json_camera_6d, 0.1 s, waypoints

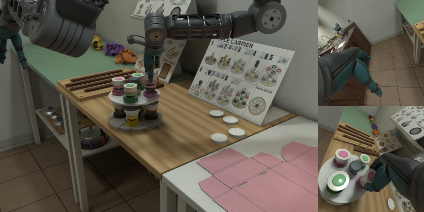R -33 -109 1172, 1 92 40, -9 -40 91, 40, tips 15 18 124, 24 73 125, 6 74 125, -10 43 56. L -459 -134 989, 1 92 40, 87 19 -46, 96, tips 15 12 123, 21 -106 124, 4 -106 125, -13 -107 122. Base. Camera 551, -1 -92 -40
{"right": {"position": [-0.033, -0.109, 1.172], "rotation": [-0.996, 0.045, -0.077, -0.089, -0.396, 0.914], "gripper": 0.040, "thumb": [0.015, 0.018, 0.124], "index": [0.024, 0.073, 0.125], "middle": [0.006, 0.074, 0.125], "ring": [-0.010, 0.043, 0.056]}, "left": {"position": [-0.459, -0.134, 0.989], "rotation": [0.498, -0.352, 0.793, 0.867, 0.192, -0.460], "gripper": 0.096, "thumb": [0.015, 0.012, 0.123], "index": [0.021, -0.106, 0.124], "middle": [0.004, -0.106, 0.125], "ring": [-0.013, -0.107, 0.122]}, "base": [0.000, 0.000, 0.000]}

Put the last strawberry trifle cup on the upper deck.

{"right": {"position": [-0.033, -0.102, 1.176], "rotation": [-0.996, 0.043, -0.071, -0.083, -0.402, 0.912], "gripper": 0.025, "thumb": [0.017, 0.040, 0.120], "index": [0.023, 0.063, 0.123], "middle": [0.006, 0.064, 0.122], "ring": [-0.010, 0.043, 0.056]}, "left": {"position": [-0.459, -0.134, 0.988], "rotation": [0.498, -0.351, 0.793, 0.867, 0.192, -0.460], "gripper": 0.096, "thumb": [0.015, 0.012, 0.123], "index": [0.021, -0.106, 0.124], "middle": [0.004, -0.106, 0.125], "ring": [-0.013, -0.107, 0.122]}, "base": [0.000, 0.000, 0.000]}
